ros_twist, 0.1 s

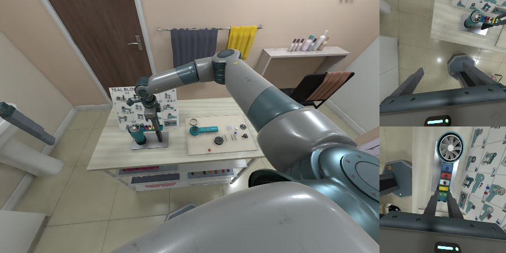R 623 -41 1003, 0 0 -100, 94 -33 0, 28. L 463 329 1275, 0 0 -100, 0 -100 0, 128. Base. Head -24 52. Camera 125 -29 1585, 56 -25 -79, -40 -91 0

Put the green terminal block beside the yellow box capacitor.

right_twist: {linear: {x: -0.001, y: 0.003, z: -0.009}, angular: {x: 0.00, y: 0.00, z: 0.00}}
right_gripper: {position: 0.000}
left_twist: {linear: {x: 0.000, y: 0.000, z: 0.000}, angular: {x: 0.00, y: 0.00, z: 0.00}}
left_gripper: {position: 0.128}
cmd_vel: {linear: {x: 0.000, y: 0.000}, angular: {z: 0.00}}
head: {pan: 0.00, tilt: 0.00}
